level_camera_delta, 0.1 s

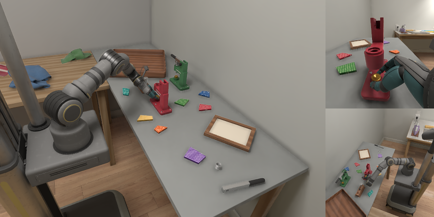R -17 633 999, 70 70 12, 17 -1 -98, 14, tips 13 20 105, 13 56 106, 6 38 53. Base. Camera 1473, 2 58 81, 100 -3 0

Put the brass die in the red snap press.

R489497495500500500508t500495500i500507500m500499504 B500500500
